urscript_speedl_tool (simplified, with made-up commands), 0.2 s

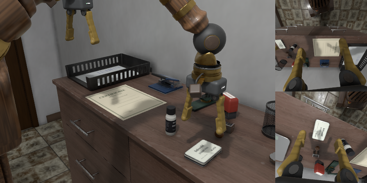R 156 331 582, -1 100 -1, -71 0 70, 86. L -179 152 806, 0 100 0, -80 0 59, 100. Camera 442, -1 38 92, 100 3 0

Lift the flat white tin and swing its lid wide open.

right: speedl(in_tool([-0.019, -0.001, 0.136, 0.00, 0.00, 0.00]), a=5)
right: rq_move(35)
left: speedl(in_tool([0.000, 0.000, 0.000, 0.00, 0.00, 0.00]), a=5)
left: rq_move(0)
